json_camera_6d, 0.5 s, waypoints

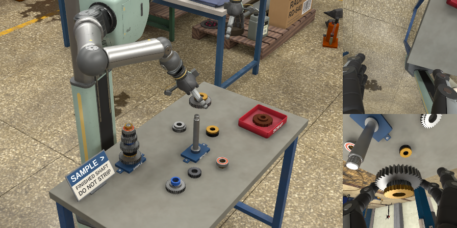R 113 -62 1905, 51 59 63, -34 -54 77, 79, tips 0 -51 145, 23 78 145, 0 46 147, -23 81 144. L 299 -407 2295, -1 83 56, -43 50 -75, 126, tips 0 76 145, 23 -74 147, 0 -74 147, -23 -74 147. Base. Camera 2048, 0 -83 -56
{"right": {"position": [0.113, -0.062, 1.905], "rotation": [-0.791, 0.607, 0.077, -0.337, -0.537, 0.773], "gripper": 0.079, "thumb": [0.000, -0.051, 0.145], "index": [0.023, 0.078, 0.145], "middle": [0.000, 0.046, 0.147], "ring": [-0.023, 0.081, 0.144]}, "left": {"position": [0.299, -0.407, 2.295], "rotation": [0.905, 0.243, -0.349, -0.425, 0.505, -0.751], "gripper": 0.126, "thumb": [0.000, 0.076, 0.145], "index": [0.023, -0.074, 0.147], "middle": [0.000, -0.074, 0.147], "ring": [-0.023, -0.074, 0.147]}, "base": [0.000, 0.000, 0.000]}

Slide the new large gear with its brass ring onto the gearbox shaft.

{"right": {"position": [0.096, -0.025, 1.832], "rotation": [-0.791, 0.607, 0.071, -0.338, -0.532, 0.776], "gripper": 0.065, "thumb": [0.000, -0.011, 0.138], "index": [0.023, 0.078, 0.145], "middle": [0.000, -0.010, 0.127], "ring": [-0.023, 0.082, 0.144]}, "left": {"position": [0.298, -0.407, 2.294], "rotation": [0.905, 0.243, -0.349, -0.425, 0.506, -0.751], "gripper": 0.126, "thumb": [0.000, 0.076, 0.145], "index": [0.023, -0.074, 0.147], "middle": [0.000, -0.074, 0.147], "ring": [-0.023, -0.074, 0.147]}, "base": [0.000, 0.000, -0.001]}
